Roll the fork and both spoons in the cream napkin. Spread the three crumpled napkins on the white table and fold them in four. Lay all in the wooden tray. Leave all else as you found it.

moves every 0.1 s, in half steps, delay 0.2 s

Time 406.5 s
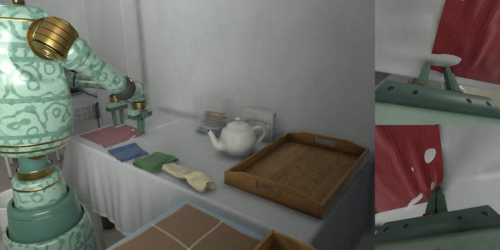C518 R437625599500600501571499570002e435554528 L398626640499600499431499428033e331553620

L499502499
hold
L499502499500500500495
hold
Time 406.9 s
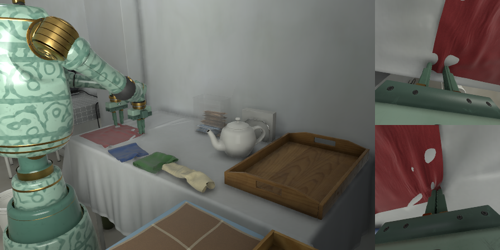C518 R437625599500600501571499570002e435554528 L398626640500600499431499428028e331553620

L497502497500500500495
hold
L497502497500500500496
L496502496
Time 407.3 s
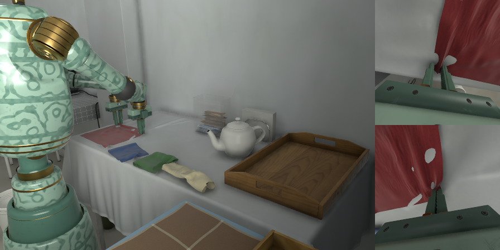C518 R437625599500600501571499570002e435554528 L398626640500600499431499428018e331553620

L496502496500500500496
L494502497
L497502497499500501497
L497502497
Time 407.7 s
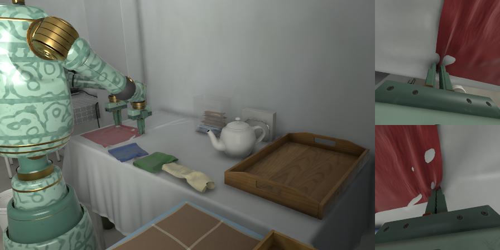C518 R437625599500600501571499570002e435554528 L397626639500600499431499428010e330553620

L497502497
hold
hold
L499502499500500500495
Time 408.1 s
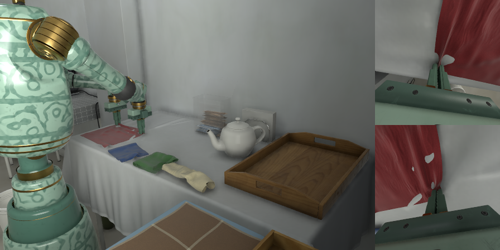C518 R437625599500600501571499570002e435554528 L396626639499600499431499428004e330553620

hold
hold
hold
R498494496499500501500 L497492497
R496480493499498501500 L494478494
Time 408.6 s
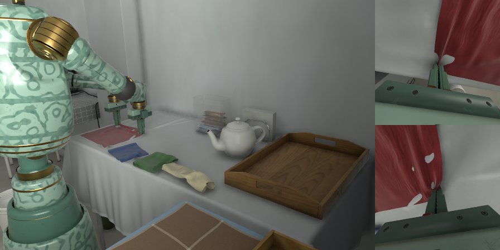C518 R437625599500600501571499570002e435554528 L396626639500600499431499428002e329553621

R493464490500494500500 L491462492501500499500
R490456487 L488454489
R487454482501498499500 L485452483503500497500
R481456479 L481456479503500497500
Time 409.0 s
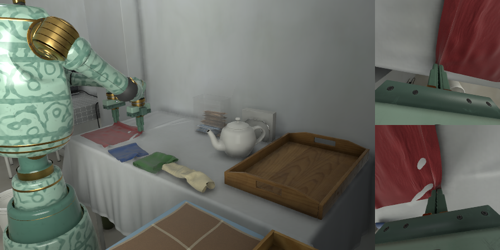C518 R436620598500600501570499572002e437555526 L395621637500600500431500428002e326552622

R477460475503500497500 L477460475506500497500
R474462472506500494500 L474464472506500497500
R472470471506500494500 L471470470504500496500
R471476470504500496500 L471476470504500496500
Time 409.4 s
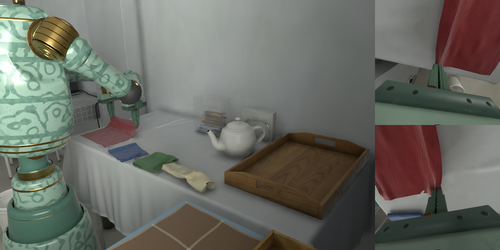C518 R432611593502600503569496572002e442557521 L391611633503600504431505428002e319549625

R470480468504500496500 L471480470506500494500
R470482468506500494500 L470484468506500494500
R470486468506500494500 L468488467504500496500
R470492468504500496500 L470492468504500496500
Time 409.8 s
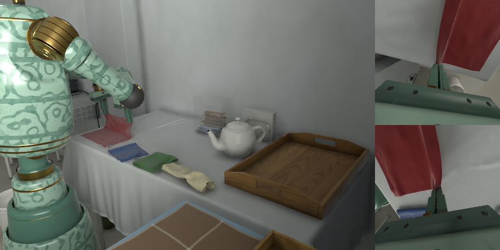C518 R426606587507599508569490572002e444560515 L385606627507599508431510428002e310547626

R468500467503500494500 L468500467504500496500
R468506467504500496500 L468506467506500494500
R467512465506500494500 L467512465506500494500
R468518467504500496500 L468518467506500497500
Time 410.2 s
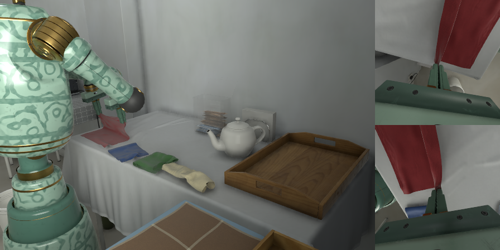C518 R419605580511599512568484571002e445562511 L378605620511599511432515429002e302546626

R471520470504500496500 L471522470506500497500
R474524472 L475524474
R477528475 L477528478
R480534478 L480534478
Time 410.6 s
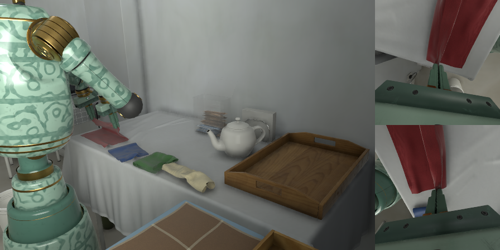C518 R412609573514598515568479571002e444566506 L372609613514598515432520429002e295547623

R483538481 L483538481
R484538482 L484538482
R487530488 L487532488
R491522492 L491524492
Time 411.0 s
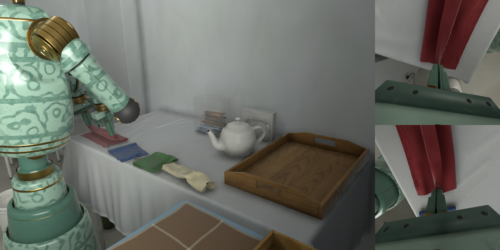C518 R408616569514598515568480571002e441569502 L368617609514598515432520429002e292549620

R496512496 L496512496
hold
hold
hold
